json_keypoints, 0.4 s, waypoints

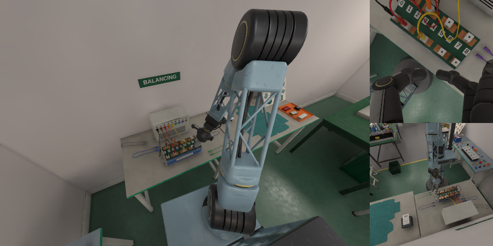R 488 -81 200, 11 28 -95, 63 -76 -15, 19, tips 0 -22 158, 30 122 160, 0 20 161, -30 122 159. Camera 18 176 955, 67 -23 -71, -33 -94 0
{"arm": {"points": [474.7, -114.7, 314.5, 475.6, -66.5, 202.9, 500.0, -96.1, 197.1], "thumb": [0.0, -22.1, 158.2], "index": [30.3, 121.9, 159.5], "middle": [0.0, 20.0, 160.5], "ring": [-30.3, 122.0, 159.4]}}

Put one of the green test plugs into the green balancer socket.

{"arm": {"points": [480.5, -167.9, 277.8, 485.9, -113.2, 169.4, 489.7, -149.5, 158.1], "thumb": [0.0, -21.6, 158.1], "index": [30.3, 125.3, 156.1], "ring": [-30.3, 126.0, 155.4]}}
